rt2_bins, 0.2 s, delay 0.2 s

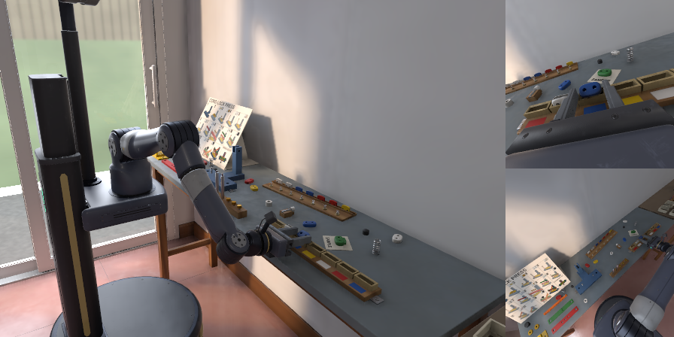R 358 -597 41, 99 0 -13, 0 -100 0, 48. Base. Camera -294 -1332 570, 52 79 -32, 84 -55 2

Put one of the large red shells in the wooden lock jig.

0 133 140 145 113 142 167 116 128 128 128
